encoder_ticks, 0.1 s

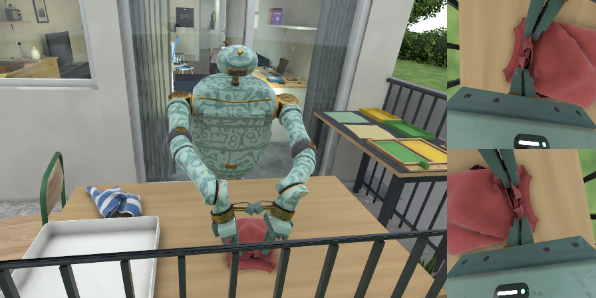R joints 96 0 -97 31 -93 73 -84, 703 -17 821, 16 36 -92, 99 -2 16, 4. L joints 85 6 -58 41 94 -93 -34, 703 66 827, 16 -30 -94, -99 -3 -16, 3. Torso joints 223. Base. Camera 1322 -114 1461, -90 6 -43, 4 100 4
3144,2052,950,2405,985,2880,1087,4,3016,2111,1388,2516,3119,991,1663,3,223,0,0,2048

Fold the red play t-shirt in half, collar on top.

3140,2046,950,2392,982,2866,1089,0,3013,2110,1386,2513,3102,1013,1649,0,223,0,0,2048
